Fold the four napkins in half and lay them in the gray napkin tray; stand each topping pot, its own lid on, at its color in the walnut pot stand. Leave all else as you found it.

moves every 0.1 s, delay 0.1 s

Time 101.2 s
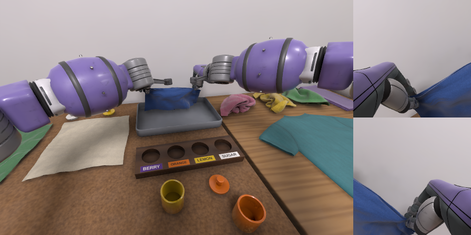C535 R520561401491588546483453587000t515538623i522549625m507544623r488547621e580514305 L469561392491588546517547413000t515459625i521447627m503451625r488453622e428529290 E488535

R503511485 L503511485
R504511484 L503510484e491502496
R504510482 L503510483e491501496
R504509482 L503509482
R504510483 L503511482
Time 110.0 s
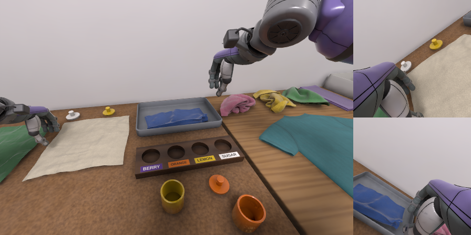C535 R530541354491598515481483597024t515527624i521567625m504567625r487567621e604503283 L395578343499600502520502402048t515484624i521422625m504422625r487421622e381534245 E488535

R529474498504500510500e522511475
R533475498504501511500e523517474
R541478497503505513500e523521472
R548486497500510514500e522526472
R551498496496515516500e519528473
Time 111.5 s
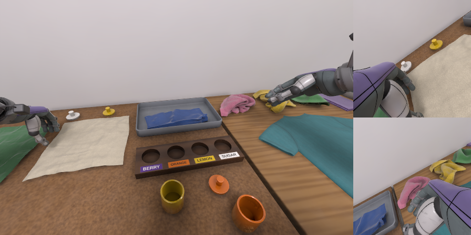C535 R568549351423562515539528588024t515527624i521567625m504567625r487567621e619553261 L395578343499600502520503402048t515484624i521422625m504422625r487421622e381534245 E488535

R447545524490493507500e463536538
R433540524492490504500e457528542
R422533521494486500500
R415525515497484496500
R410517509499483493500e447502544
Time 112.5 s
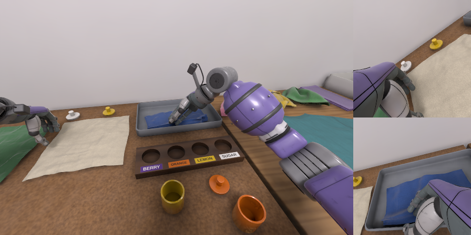C535 R491576361434568468501543590024t515527624i521567625m504567625r487567622e569564303 L395578343499600502520502402048t515484624i521422625m504422625r487421622e381534245 E488535

R441491488512486483500r500499499e453469518
R449490488513488482500e456468513
R456489489514489483500e459467509
R464489491514491484500e464469505
R472489494514493485500e469473501
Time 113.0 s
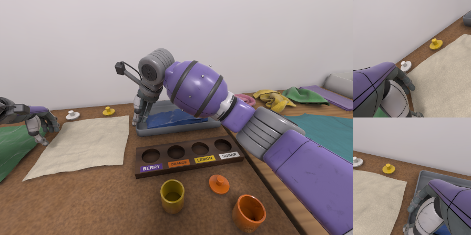C535 R462572355467591473488525596024t515527624i521567625m504567625r488567621e545548312 L395578343499600502520502402048t515484624i521422625m504422625r487421622e381534245 E488535

R476489495514494486500e472475499
R481489497512495488500e476477498
R485490498511496490500e481481497
R489491498509497492500e485484497
R492492499507498494500e489488497
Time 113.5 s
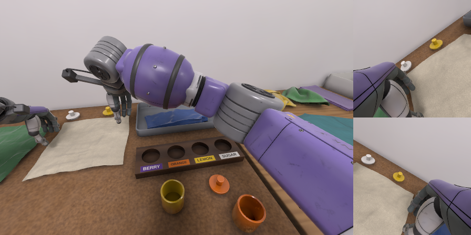C535 R451567354493599493482505598024t515527624i521567625m504567625r487567621e530535312 L395578343499600502520502402048t515484624i521422625m504422625r487421622e381534245 E488535

R495495500505499496500e493493498
R497497500503499498500e496496499
R499500500501500499500
hold
R500500500
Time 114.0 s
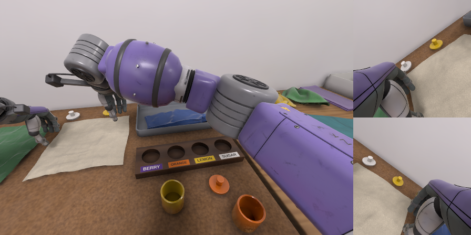C535 R449564354500600501480499598024t515527624i521567625m504567625r487567621e526531311 L395578343499600502520502402048t515484624i521422625m504422625r487421622e381534245 E488535

hold
R500501500t500496500i500504500m500504500r500504500
R500505500t500491500i500509500m500509500r500509500 L500501500
R500510500t500489500i500511500m500511500r500511500 L500503500
R500516500 L500505500
R500521500 L500506500
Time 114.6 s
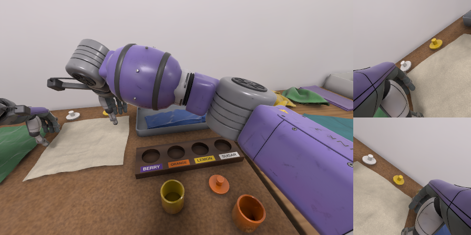C535 R449567354500600501480499598043t515518624i521576625m504576625r487577621e526532311 L395579343499600502520502402048t515484624i521422625m504422625r487421622e381534245 E488535

R500523500 L500506500
R500524500 L500506500
R500523500 L500507500
R500521499e502508500 L500507500
R500517499 L500505500
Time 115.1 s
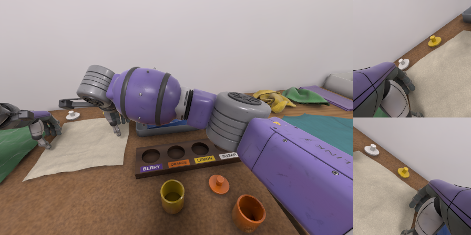C535 R449579354500600501480499598048t515516624i521578625m504578625r487579621e527539310 L395582343499600502520503402048t515484624i521422625m504422625r487421622e381535245 E488535

R500512500 L500504500
R500509500 L500504500
R500507500 L500505500
R500506500 L500506500e500498500
R500506500 L500507500
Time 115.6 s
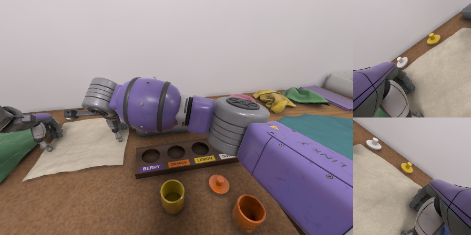C535 R449585354500600501480499598048t515516624i521578625m504578625r487579621e528542310 L395585343499600502520502402048t515484624i521422625m504422625r487421622e381536245 E488535

R500506500 L500506500
R500506500 L500506500
L500505500
hold
hold
Rt500504500i500497500m500497500r500497500 Lt500497501i500503500m500503500r500504500
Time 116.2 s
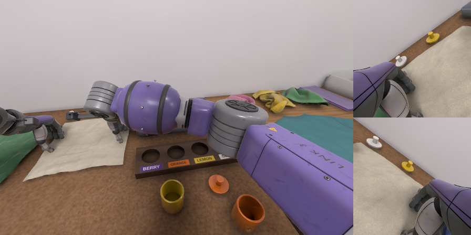C535 R448586354499600501480499598048t515516624i521578625m504578625r487579621e527543310 L395586343499600502520502402047t515484624i521422625m504422625r487421622e381536246 E488535

Rt500505500i500495500m500495500r500495500 Lt500495500i500505500m500505500r500505500
Li500505500r500505500
Rt500505500i500496500m500495500r500495500 Lt501495500i500505500m500505500r500505500
Ri500496500m500495500r500495500 Li500505500m500505500r500505500
Ri500496500m500495500 Li500505500m500505500r500505500
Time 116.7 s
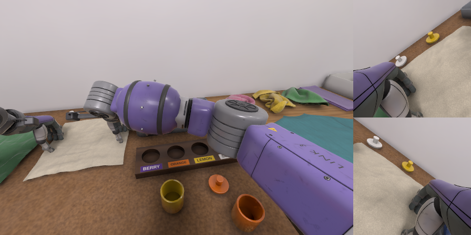C535 R448586354499600501480499598040t514517624i521573625m504573625r487573621e527543311 L395586343499600502520502402040t514483624i521428625m504428625r487428622e381536246 E488535

Rt501505500i500496500m500495500r500496500 Lt501495500i500505500m500505500r500505500
Rt501506500i500496500m500495500r500496500 Lt501494500i500505500m500505500r500505500
Ri500496500m500495500r500496500 Li500505500m500505500r500505500
Rt501501500i500496500m500495500r500496500 Lt501493500i500505500m500505500r500506500
Ri500496500m500495500r500496500 Lt501492500i500505500m500505500r500506500
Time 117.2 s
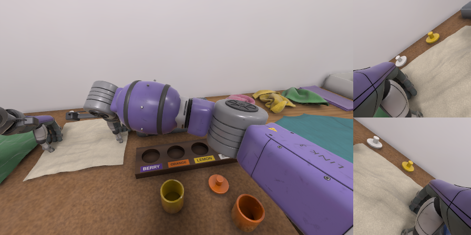C535 R448586354499600501480499598033t514518625i521566625m504565625r487566621e527543311 L395586343500600502520502402031t514483625i521436625m504436625r487436622e381536246 E488535

Ri500496500m500495500r500496500 Li500505500m500505500r500506500
Ri500496500m500494500r500496500 Lt501490499i500505500m500505500r500506500
Ri500496500m500494500r500496500 Lt501489499i500505500m500505500r500506500
Ri500495500m500499499r500496500 Li500506500m500505500r500506500
Ri500495500r500495500 Lt501493499i500506500m500505500r500506500
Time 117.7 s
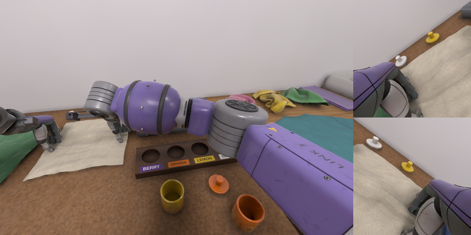C535 R448586354499600502480498598029t515517625i521560625m504560626r487560621e527543310 L395586343500600502520502402023t514482625i521444626m504444625r487446622e381536246 E488535

Ri500495500r500495500 Li500506499m500505500r500506500
Ri500494500r500495500 Li500506499m500505500
Ri500494500r500495500 Li500505499m500505500
Ri500494500r500495500 Lt501483498i500504499m500502499
Ri500494499r500495500 Lt503468492i499512495m501506496
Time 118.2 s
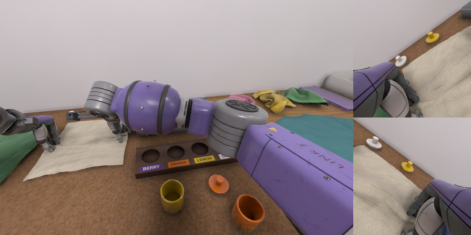C535 R448586354499600501480498598024t515517625i521552626m504560625r487552622e527543310 L395586343500600502520502402015t514482625i521452625m504451626r487453622e381536246 E488535

Rt501513499i500495498m500498500r500499500 Lt505453483i497519490m501511494
Rt502528493i499488494m500493497 Lt505461482i497517490m501511495
Rt504542486i498482491m500489496r500501500 Lt505469485i496516491
Rt504539484i498483491m500489496r500498500 Lt506470485i497518490m501508496
Rm500492498r500497500 Lt506469485m501507496
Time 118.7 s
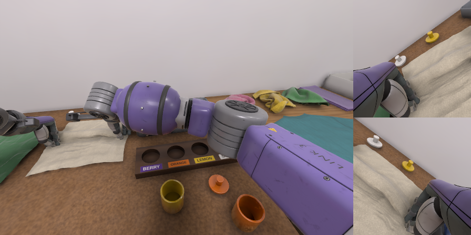C535 R448587354499600501480499598000t514537621i521543623m504552622r487550622e527543310 L396587343500600502520502402000t514462622i521456623m504457623r487453622e381536245 E488535

Rt506527487i498482490m501494499
Rt508526487m501493498 Lt506469484
Rt508527487
Rm500493497 Lt506469484
Rt508528486
Ri498483490m500492497
R500501501 L500501501
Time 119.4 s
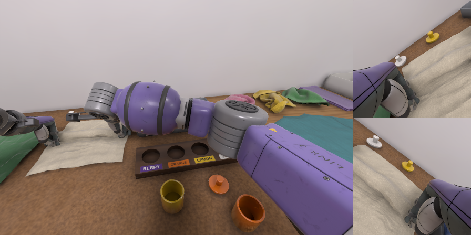C535 R448587354499600501480498598000t511541621i520542623m504548623r487547622e528543310 L396587343499600502520503402000t513461622i521456623m504457623r487453622e381536245 E488535

Rt508528486
R500501500
hold
Rm502491496
R500500501t508528485 L500499500
R500496501 L499495500
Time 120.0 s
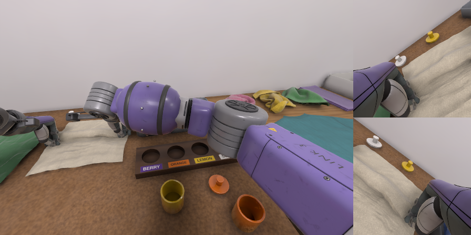C535 R449587354500600502480498598000t511542621i520542622m506549624r487547622e527543310 L396587343499600502520502402000t513460622i521455624m504457623r487453622e381536245 E488535

R499493500t508528485 L499491500499500500500m501508495
R500489499 L499488500i497520489
R500487499499500500500 L500487500499500499500
R500488501 L500488500
R499491501 L500491500i498516490m501505495r500496500
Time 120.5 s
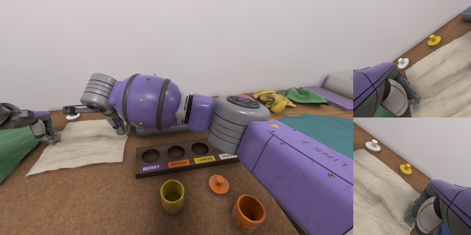C535 R449582354500600500480499598000t511542621i520542622m508550625r487547622e527541310 L395582343500600501520501402000t513459622i521455624m504456624r487453622e381535246 E488535

R500495500t507523489i499491494m497492495r500504500
Rt505515493i500496497m496495497 L500499500t505475488i498514492m501503496
Rt504507497i501500499m497497498 Lt504485493i499510495m501501499
Rt503497501i501503502m499500500 Lt503494497i500505498m500499500
Rt502493502i500506503m500502501r500502501 Lt501499498i500502499m499498501r500498500
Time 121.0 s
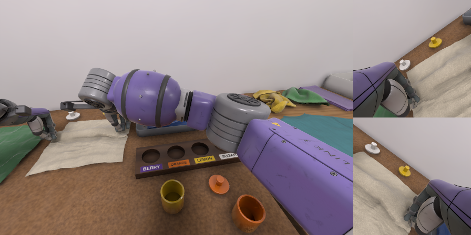C535 R448580354500600500480500598000t512543621i523545623m504550625r487551622e527540310 L395580343500600501520501402000t514457621i522453624m504453623r487449622e381534246 E488535

Rt501483503i501516504m499516503r499515502 L500500501t500513502i501489503m498485504r499486502
R500500501t500469503i502533503m499532502r500526502 L500501502t500531503i502468503m499465504r500474502
Rt500467501i500537501m500534500r500533499 L500501503t500537502i502458501m499463501r500467499
R500500501i499526499m501521499 L500500504499500500500t500528501i500470499m502476499r501476498
R500500501t501489499i498515497m501512498r501514498 L501500504t500513500i497485498m502487498r501487498
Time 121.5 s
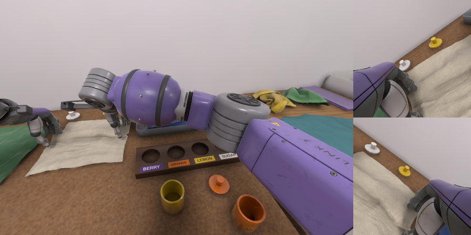C535 R449580354500600500480500598059t513509624i524582628m503583627r487581623e527540310 L395580344500600501520501402058t514490624i524417627m502417627r487419623e381534246 E488535

Rm500505499r500506499 L501500504t501504500r500494499
R499500501 L500500503m500497499
Rt501500500i499500499
Rt501501501 L500500501t500499500i500501499
Lt500499500m501501500
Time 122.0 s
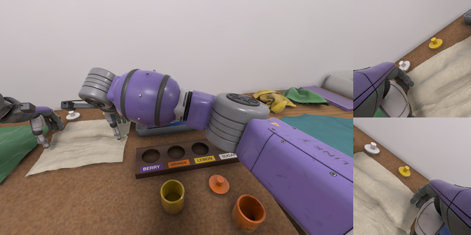C535 R448580355500600500480500598073t515503624i522590625m504591626r487591621e527540310 L396580345500600500520500402074t515497624i521409626m503409625r487409622e382534248 E488535

hold
hold
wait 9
R500502500t500503499i500495500m500496499r500495500 L500502501
R500504499i500494500m500495499 L500504501
R501506498t500504500i500494500m500495500r500495500 L501505502
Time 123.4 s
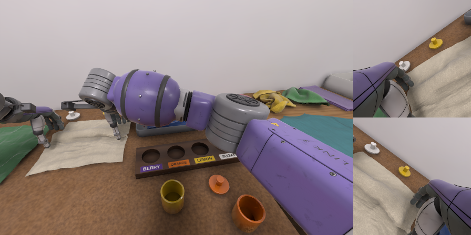C535 R448580355500600500480500598067t515505624i521587625m504588625r487588621e527540310 L396580346500600500520500402072t515497624i521410625m504410625r487409622e382534248 E488535

R501506498t500505500m500495500r500496500 L501506502
R501505499t500509500i500496500m500498500 L501506502
R500505499t500502500i500499500m500498500 L500505501
R500505499t500506500i500496500m500498500 L500505501
R500506499t500498500i500501500m500499500 L500506500
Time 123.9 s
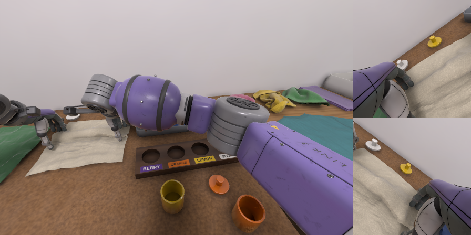C535 R449583354500600500480500598055t515513624i521581625m504583625r487583621e527541310 L396583346500600500520500402072t515497624i521410625m504410625r487409622e383536249 E488535

R500507500 L500507500
R499508500 L499508500
R499507500t500499500 L499507500
R500506500 L500506500
hold
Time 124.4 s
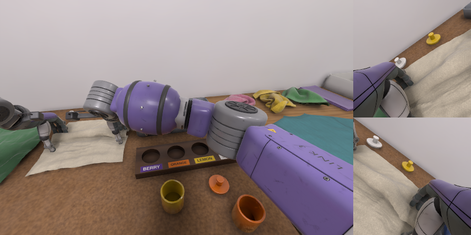C535 R448586354500600501480499598056t515511624i521582625m504582625r487583621e527543310 L396586347500600500520500402072t515497624i521410625m504410625r487409622e383537249 E488535

R500505500 L500504500
Lm500499500
hold
Lt502491500i500507500m500507500r500507500
Rt500500501m501500501 Lt502488500i500512500m500512500r500513500
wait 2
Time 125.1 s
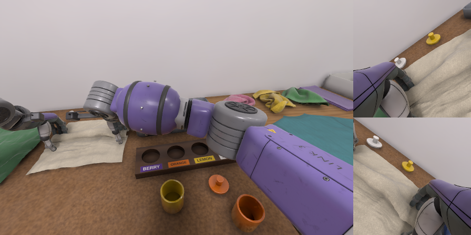C535 R448586354499600500480499598056t515512624i521582625m504582625r487583621e527544310 L396587347500600501520501402060t515492624i521418625m504416625r487419622e383537250 E488535

R500505500
hold
Rt499499500
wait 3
Rt501509500i500490500m500490500r500490500
hold
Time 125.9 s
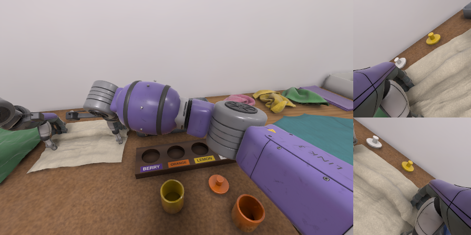C535 R448586354499600500480499598055t515512625i521582625m504582625r487583621e527544310 L396587347500600500520500402054t516489624i521420625m504420625r487422622e383537250 E488535

hold
hold
hold
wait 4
Rt502517499i500492500m500490499r500492500
hold
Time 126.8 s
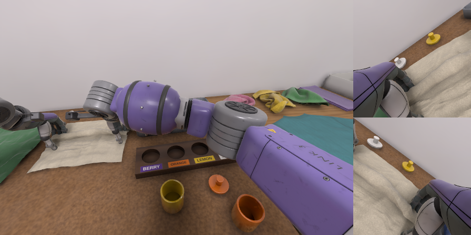C535 R448586354499600500480500598045t515514625i521572625m504575626r487573622e527544310 L396587347500600500520500402054t516489624i521420625m504420625r487422622e383537250 E488535

Rt503520499m500492500
Rt504529496
Rt504532494
Rt504532492
Rt503518494
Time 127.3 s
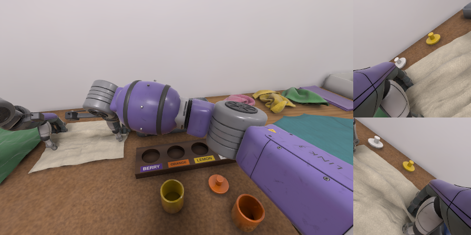C535 R448586353500600500480500598017t517533625i521565625m504565625r487565621e527544310 L396587347500600500520500402053t516488624i521421625m504420625r487422622e383537250 E488535

Rt500493502
Rt499485504
Rt498485504
Rt499490502
R501504501499500499500
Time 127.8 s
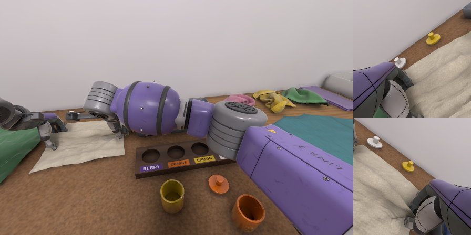C535 R448587354499600501480499598010t518538623i521563625m504563625r487565621e527544310 L396587347500600500520500402053t516488624i521421625m504421625r487422622e383537250 E488535

hold
hold
Lt502491500i500508500m500508500r500508500
Lt502483501i500509501m500509501r500511500
Li500509501m500509501
